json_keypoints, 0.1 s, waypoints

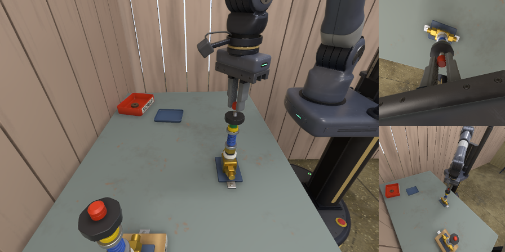R 470 302 228, -1 0 -100, 59 -81 -1, 17. Base. Camera 567 712 444, 4 -83 -56, -100 -2 -3
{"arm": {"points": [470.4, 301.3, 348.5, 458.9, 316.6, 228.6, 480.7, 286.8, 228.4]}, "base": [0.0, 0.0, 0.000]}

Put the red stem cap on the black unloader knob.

{"arm": {"points": [470.9, 301.3, 345.6, 463.8, 310.1, 225.7, 475.5, 293.9, 225.5]}, "base": [-0.1, 0.1, 0.000]}
